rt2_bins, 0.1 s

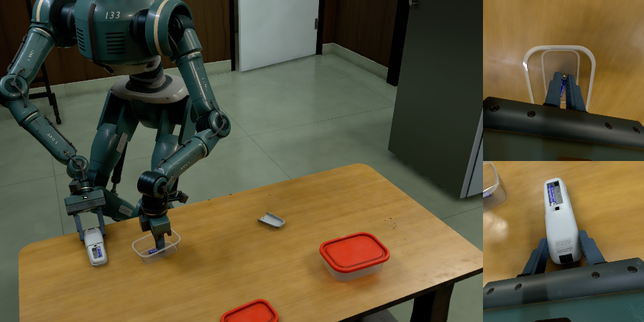R 452 127 517, 50 50 -70, 71 -71 0, 49. L 431 345 519, 0 0 -100, 69 73 -1, 9. Base. Camera 1299 964 1385, -80 -34 -50, -38 92 -2

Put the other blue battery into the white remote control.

0 128 128 128 128 128 128 165 127 128 138 128 128 128 239 128 128 128
